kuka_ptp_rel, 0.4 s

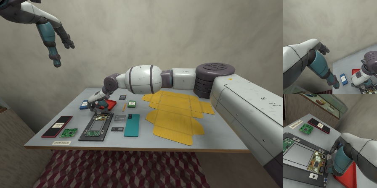R joints 129 18 -100 88 98 -41 -8, 769 197 821, 2 5 -100, 27 96 6, 14, tips 24 34 133, 26 82 135, 9 54 92. L joints 117 50 -38 119 54 -101 46, 732 246 1190, 35 2 -94, -94 0 -35, 119, tips 22 14 152, 30 -130 154, 6 -130 154. Torso joints 277. Base. Camera 268 -13 1248, 84 -12 -52, -14 -99 0

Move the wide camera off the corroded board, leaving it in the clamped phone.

R: PTP_REL {A1 6.37, A2 -0.46, A3 -7.15, A4 5.55, A5 -15.28, A6 3.79, A7 31.35}
R: GRIP(14.1)
R: SET_middle({middle_x 0.0, middle_y -0.1, middle_z 1.6})
L: PTP_REL {A1 0.07, A2 -0.10, A3 -0.06, A4 -0.06, A5 -0.04, A6 -0.05, A7 -0.01}
